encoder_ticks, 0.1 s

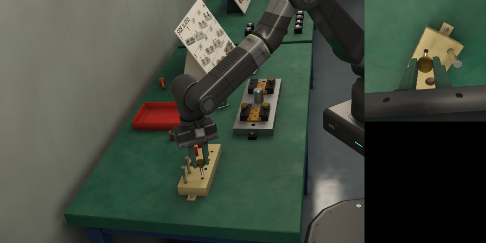R joints -6 52 63 0 66 103, 678 2 89, 0 -1 -100, 99 -12 0, 24. Torso joints 472. Base. Camera 1015 976 830, -26 -82 -51, -91 38 -15
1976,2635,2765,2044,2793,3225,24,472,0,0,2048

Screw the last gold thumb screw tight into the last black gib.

1991,2600,2786,2047,2808,3126,0,472,0,0,2048
